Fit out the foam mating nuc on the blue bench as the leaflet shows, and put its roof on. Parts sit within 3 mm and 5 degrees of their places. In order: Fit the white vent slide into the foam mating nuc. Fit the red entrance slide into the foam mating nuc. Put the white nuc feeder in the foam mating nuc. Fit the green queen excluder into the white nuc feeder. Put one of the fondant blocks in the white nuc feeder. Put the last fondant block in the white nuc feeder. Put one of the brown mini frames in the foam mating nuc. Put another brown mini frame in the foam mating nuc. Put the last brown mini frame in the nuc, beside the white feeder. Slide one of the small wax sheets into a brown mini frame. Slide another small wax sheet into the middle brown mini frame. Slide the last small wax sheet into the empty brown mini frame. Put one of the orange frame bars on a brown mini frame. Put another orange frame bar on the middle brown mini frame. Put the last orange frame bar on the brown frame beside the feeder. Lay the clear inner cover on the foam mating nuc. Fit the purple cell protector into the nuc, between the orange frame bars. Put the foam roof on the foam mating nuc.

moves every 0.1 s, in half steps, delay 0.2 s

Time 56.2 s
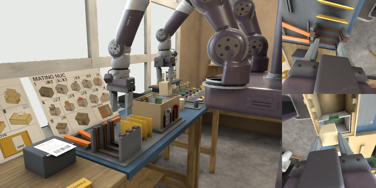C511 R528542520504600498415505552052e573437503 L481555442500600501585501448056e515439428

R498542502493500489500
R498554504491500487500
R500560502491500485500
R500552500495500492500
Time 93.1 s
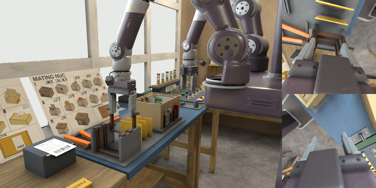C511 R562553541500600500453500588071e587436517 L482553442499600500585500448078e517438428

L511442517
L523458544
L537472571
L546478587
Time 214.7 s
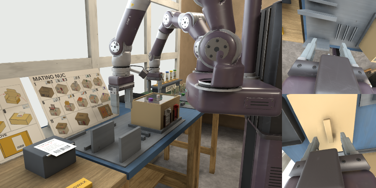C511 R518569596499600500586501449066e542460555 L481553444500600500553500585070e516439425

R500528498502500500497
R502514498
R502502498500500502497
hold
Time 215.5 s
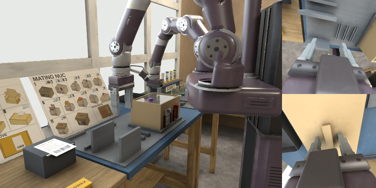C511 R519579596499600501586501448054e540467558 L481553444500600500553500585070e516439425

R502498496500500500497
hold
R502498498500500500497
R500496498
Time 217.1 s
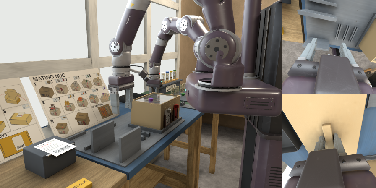C511 R519579596500600501586501448030e540467558 L481553444500600500553500585070e516439425

R502498498500500500497
hold
R500498498500500500497
hold
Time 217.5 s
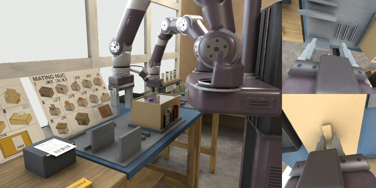C511 R519579596500600501586501448024e540467557 L481553444500600500553500585070e516439425

hold
R502496496
hold
hold
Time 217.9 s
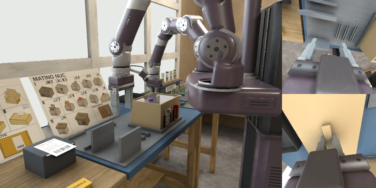C511 R518579596500600501586501448022e540467557 L481553444500600500553500585070e516439425

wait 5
R502472498
R500444496
R496416494
R491400487
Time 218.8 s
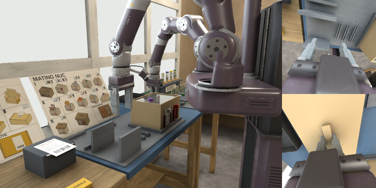C511 R519577596500600501586501448022e540465557 L481554444500600500553500585070e516439425

R476400472
R461412457
R449434449
R447456446
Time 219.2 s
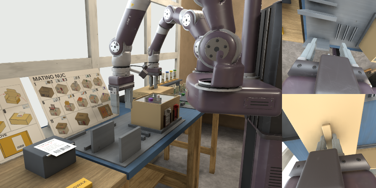C511 R515556592499600502586501448022e542449546 L481553444500600500553500585070e516439425

R455474451498502500497
R463482455498502500496
R458482441498500500509
R451478421
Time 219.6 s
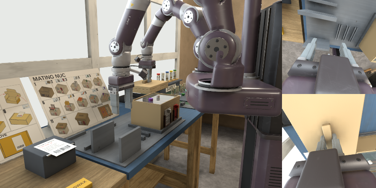C511 R505548582500600501585501448022e539445540 L481554444500600500553500585070e516439425

R456476403
R469474394
R483474391
R495476391
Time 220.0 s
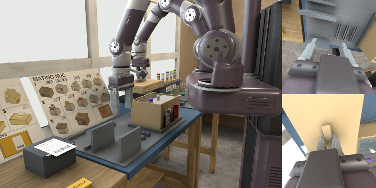C511 R496544566500600501585500448021e535441531 L481554444500600500553500585070e516439425

R503478394
R506480402
R505492426
R503504456498502500500
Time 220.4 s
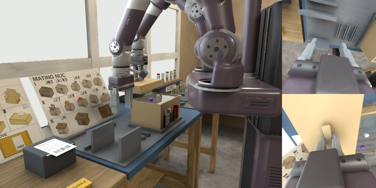C511 R494539543500600501585501448021e538434517 L481553444500600500553500585070e516439425

R501506480
hold
hold
hold
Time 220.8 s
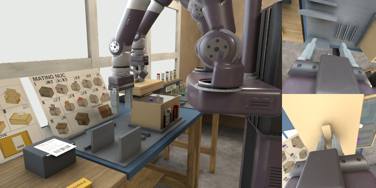C511 R494539532500600501585500447021e539432512 L481554444500600500553500585070e516439425

R517498483
R534498466
R549500451500500498500
R562500438
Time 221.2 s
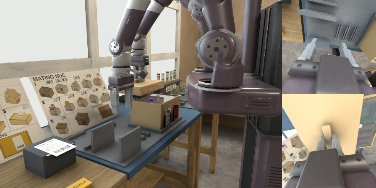C511 R496539530500600501585501447021e541430510 L481554444500600500553500585070e516439425

R567502432
R564502436
R551504449
R537506462
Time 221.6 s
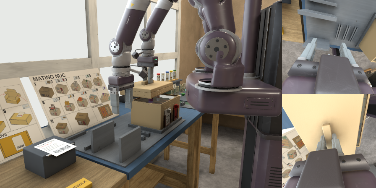C511 R508540519500600501585500447021e548427505 L481553444500600500553500585070e516439425

R522512477
R511514491
R506516496
R502514498
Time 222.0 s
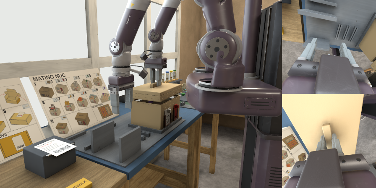C511 R516542511501600501585500447021e553426502 L481553444500600500553500585070e516439425

R502508498
R502502498500500500510
hold
hold
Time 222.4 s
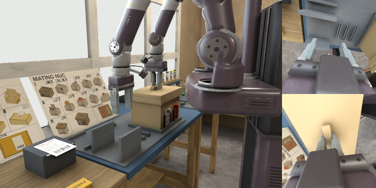C511 R516545510501600500585499447026e550427502 L481554444500600500553500585070e516439425

hold
hold
R502498500502500500497
hold
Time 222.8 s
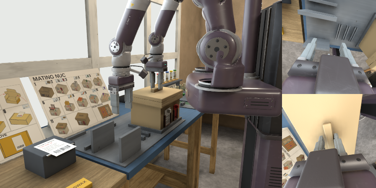C511 R516545510501600500585499447031e550427502 L481554444500600500553500585070e516439425

R502498498500500500497
hold
R502500500500500500497
hold
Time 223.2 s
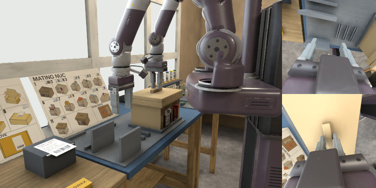C511 R516545510501600501585499447025e550427502 L481554444500600500553500585070e516439425

hold
R502502498
hold
hold
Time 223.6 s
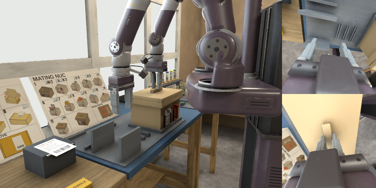C511 R516545511501600501585499447022e550427502 L481554444500600500553500585070e516439425

hold
hold
hold
R502500500
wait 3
R502498500500500500518
hold
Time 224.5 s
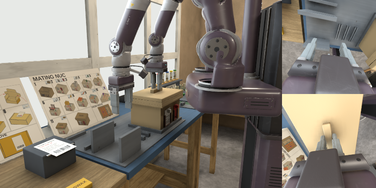C511 R516546511501600501585499447022e549428502 L481554444500600500553500585070e516439425

hold
hold
R500488498
R500470498
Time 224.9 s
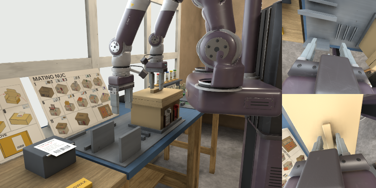C511 R516546511501600501585499447040e549428502 L481554444500600500553500585070e516439425

R502446498e537472490 Le502500500
R502424498500500502500
R502418498500500502540
R502430498
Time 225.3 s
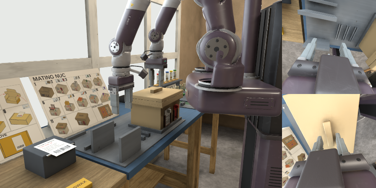C511 R516537511501600501585500447040e558423500 L481553444500600500553500585070e516439425

R500454500
R500480500
R500494500
hold
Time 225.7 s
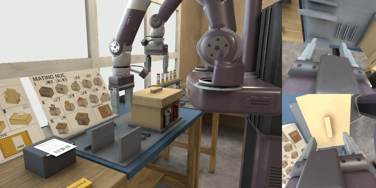C511 R516525510500600501585501447080e566420498 L481553444500600500553500585070e516439425

hold
hold
hold
hold
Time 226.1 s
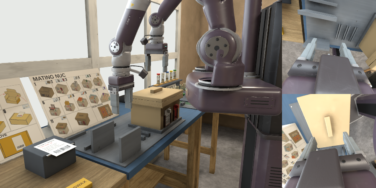C511 R516524511500600501585500447080e566420498 L481554444500600500553500585070e516439425

hold
hold
hold
hold
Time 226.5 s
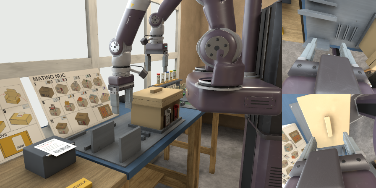C511 R516524511500600501585500447080e566420498 L481554444500600500553500585070e516439425

hold
hold
hold
hold
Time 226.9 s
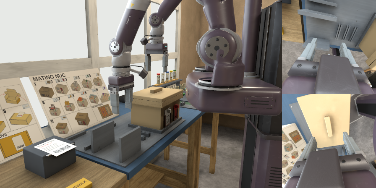C511 R516524511500600501585500447080e566420498 L481554444500600500553500585070e516439425

done
